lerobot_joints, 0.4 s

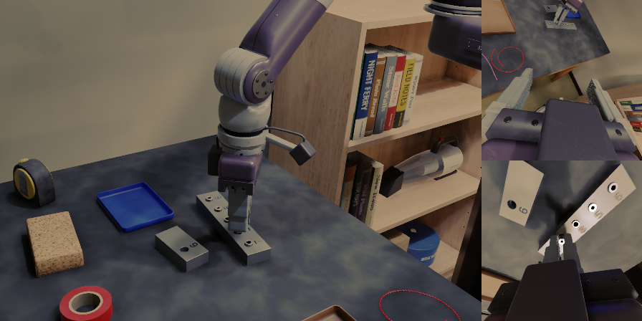R joints 2 77 6 49 0 49 51, 598 -213 864, -2 0 -100, -80 -60 2, 11. L joints 10 18 44 125 -66 -59 17, 363 64 1027, 42 -72 -55, -68 -65 33, 94. Torso joints 803. Camera 1071 252 1302, -63 -63 -46, -72 69 5
{"right_j1.pos": 2.5, "right_j2.pos": 77.4, "right_j3.pos": 6.0, "right_j4.pos": 48.9, "right_j5.pos": -0.2, "right_j6.pos": 48.7, "right_j7.pos": 51.1, "right_grip.pos": 12, "left_j1.pos": 9.8, "left_j2.pos": 17.6, "left_j3.pos": 43.9, "left_j4.pos": 124.6, "left_j5.pos": -66.1, "left_j6.pos": -59.0, "left_j7.pos": 16.9, "left_grip.pos": 100, "t1.pos": 803.4}

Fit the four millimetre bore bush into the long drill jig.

{"right_j1.pos": 2.6, "right_j2.pos": 78.6, "right_j3.pos": 5.7, "right_j4.pos": 47.9, "right_j5.pos": -0.2, "right_j6.pos": 48.9, "right_j7.pos": 51.0, "right_grip.pos": 0, "left_j1.pos": 9.8, "left_j2.pos": 17.6, "left_j3.pos": 43.9, "left_j4.pos": 124.6, "left_j5.pos": -66.0, "left_j6.pos": -59.0, "left_j7.pos": 16.9, "left_grip.pos": 100, "t1.pos": 803.4}
